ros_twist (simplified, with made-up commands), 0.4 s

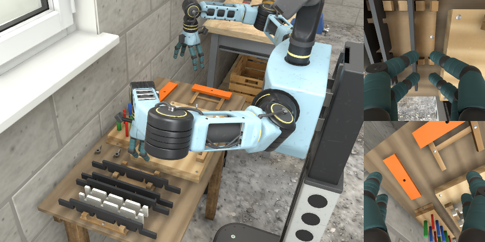R 483 -341 140, 0 0 -100, -87 50 0, 112, tips 19 -66 131, 19 66 131, -19 66 131, -19 -66 131. L 429 197 78, 1 -1 -100, 0 -100 1, 14, tips 19 15 131, 19 -15 131, -19 -14 131, -19 14 131. Base. Camera 38 969 836, 27 -76 -59, -93 -36 4

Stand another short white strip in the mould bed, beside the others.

right_twist: {linear: {x: 0.000, y: 0.001, z: 0.000}, angular: {x: 0.00, y: 0.00, z: 0.00}}
right_gripper: {position: 0.112}
right_thumb: {thumb_x: 0.000, thumb_y: 0.000, thumb_z: 0.000}
right_index: {index_x: 0.000, index_y: 0.000, index_z: 0.000}
right_middle: {middle_x: 0.000, middle_y: 0.000, middle_z: 0.000}
right_ring: {ring_x: 0.000, ring_y: 0.000, ring_z: 0.000}
left_twist: {linear: {x: 0.038, y: 0.221, z: -0.008}, angular: {x: 0.00, y: 0.00, z: 0.00}}
left_gripper: {position: 0.014}
left_thumb: {thumb_x: 0.000, thumb_y: 0.000, thumb_z: 0.000}
left_index: {index_x: 0.000, index_y: 0.000, index_z: 0.000}
left_middle: {middle_x: 0.000, middle_y: 0.000, middle_z: 0.000}
left_ring: {ring_x: 0.000, ring_y: 0.000, ring_z: 0.000}
cmd_vel: {linear: {x: 0.000, y: 0.000}, angular: {z: 0.000}}
